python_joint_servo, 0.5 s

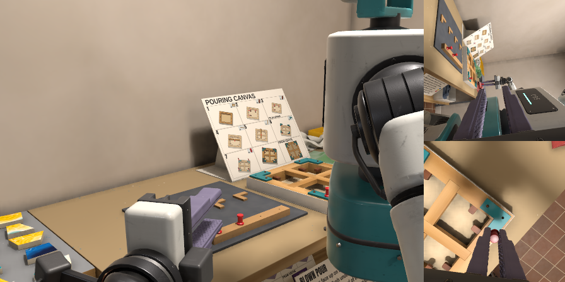R joints 76 142 -92 106 -82 77 53, 45 -639 112, 0 0 -100, -100 1 0, 15. L joints -17 36 33 117 137 -97 -155, 270 227 251, 0 -100 0, 1 0 100, 30. Torso joints 355. Base. Camera 104 704 458, 31 -92 -23, -95 -32 -2
right.servo_j([1.320, 2.484, -1.604, 1.850, -1.424, 1.337, 0.929])
right.gripper.move(0.015)
left.servo_j([-0.301, 0.634, 0.577, 2.042, 2.398, -1.693, -2.711])
left.gripper.move(0.030)
torso.move(0.355)
base.move(0.000, 0.000, 0.000)

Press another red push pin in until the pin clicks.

right.servo_j([1.366, 2.458, -1.701, 1.761, -1.465, 1.284, 0.861])
right.gripper.move(0.000)
